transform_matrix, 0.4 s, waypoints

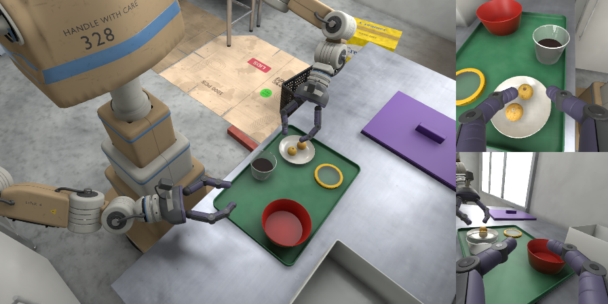R 510 -86 122, 61 79 2, 79 -60 13, 38, tips 0 -28 146, 0 27 146. L 505 203 66, 17 -77 -62, -97 -23 2, 35, tips 0 26 146, 0 -25 146. Base. Camera 713 -317 734, -38 43 -82, 75 67 1
right matrix: -0.119 0.785 0.608 0.510 0.064 -0.605 0.794 -0.086 0.991 0.133 0.022 0.122; gripper: 0.038; thumb: 0.000 -0.028 0.146; index: 0.000 0.027 0.146
left matrix: 0.158 -0.973 0.167 0.505 -0.599 -0.229 -0.767 0.203 0.785 0.021 -0.619 0.066; gripper: 0.035; thumb: 0.000 0.026 0.146; index: 0.000 -0.025 0.146
base: 0.000 0.000 0.000

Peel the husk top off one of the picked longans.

right matrix: 0.037 0.818 0.574 0.522 -0.132 -0.566 0.814 -0.025 0.991 -0.106 0.087 0.106; thumb: 0.000 -0.029 0.147; index: 0.000 0.027 0.147
left matrix: 0.167 -0.970 0.179 0.515 -0.633 -0.244 -0.735 0.213 0.756 0.009 -0.654 0.061; gripper: 0.036; thumb: 0.000 0.027 0.146; index: 0.000 -0.026 0.146
